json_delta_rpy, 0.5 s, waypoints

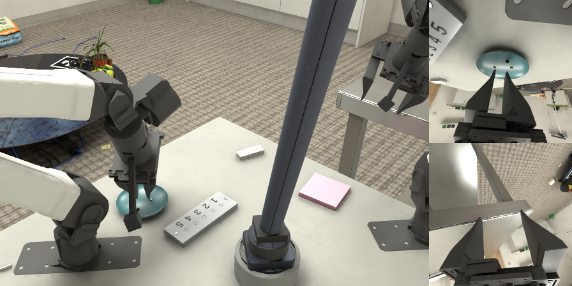R 320 -298 121, 53 1 -85, 40 88 26, 75. L 175 203 28, 49 -6 -87, 14 99 0, 20. Camera -442 114 540, 83 -6 -55, -8 -100 0

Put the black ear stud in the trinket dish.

{"left": {"position": {"x": -9.6, "y": 0.0, "z": 49.5}, "rotation": {"roll": -0.3, "pitch": 0.0, "yaw": -0.3}}}
